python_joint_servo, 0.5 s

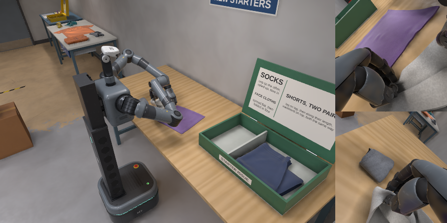R joints 53 33 -53 123 72 -74 -5, 400 105 96, -1 0 -100, -6 100 0, 0, tips 17 44 121, 25 58 125, 6 58 125, -13 51 121. L joints 98 57 -109 103 140 -34 -61, 524 64 17, 1 0 -100, 5 100 0, 4, tips 18 -41 120, 25 -60 123, 6 -64 123, -14 -63 121. Torso joints 570. Base. Camera -310 -1376 1076, 40 72 -56, 85 -52 -6
right.servo_j([0.920, 0.571, -0.925, 2.145, 1.263, -1.284, -0.091])
right.gripper.move(0.000)
right.move_thumb(0.017, 0.044, 0.121)
right.move_index(0.025, 0.058, 0.125)
right.move_middle(0.006, 0.058, 0.125)
right.move_ring(-0.013, 0.051, 0.121)
left.servo_j([1.709, 0.995, -1.900, 1.793, 2.438, -0.595, -1.071])
left.gripper.move(0.004)
left.move_thumb(0.018, -0.041, 0.120)
left.move_index(0.025, -0.060, 0.123)
left.move_middle(0.006, -0.064, 0.123)
left.move_ring(-0.014, -0.063, 0.121)
torso.move(0.570)
base.move(0.000, 0.000, 0.000)

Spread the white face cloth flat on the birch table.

right.servo_j([0.921, 0.570, -0.925, 2.143, 1.264, -1.285, -0.092])
right.move_thumb(0.023, 0.076, 0.102)
right.move_index(0.023, 0.034, 0.113)
right.move_middle(0.006, 0.045, 0.118)
right.move_ring(-0.013, 0.052, 0.121)
left.servo_j([1.702, 0.992, -1.899, 1.788, 2.437, -0.595, -1.075])
left.gripper.move(0.000)
left.move_thumb(0.018, -0.042, 0.120)
left.move_index(0.025, -0.057, 0.123)
left.move_middle(0.006, -0.060, 0.123)
left.move_ring(-0.014, -0.059, 0.121)
